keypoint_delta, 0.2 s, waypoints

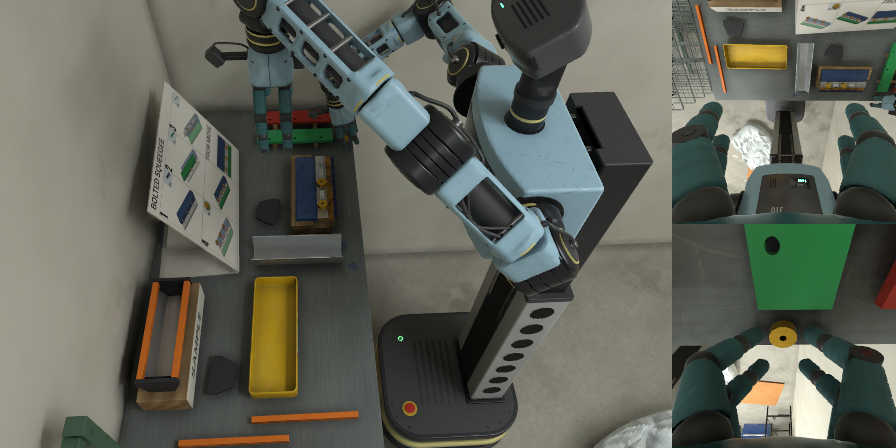R 50 1103 1166, 26 97 2, -6 0 100, 37, tips 18 -27 131, 19 26 131, -19 23 130, -19 -23 131. L -91 581 662, 0 100 0, -5 0 100, 112, tips 19 66 131, 19 -66 131, -19 -66 131, -19 66 131. Base. Camera 1125, 1 80 61, 100 -1 0

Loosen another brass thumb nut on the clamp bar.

R500469500500499504500499495t500500500i500501500m500503501r500498500 L500500500499501500499501500 B500500500
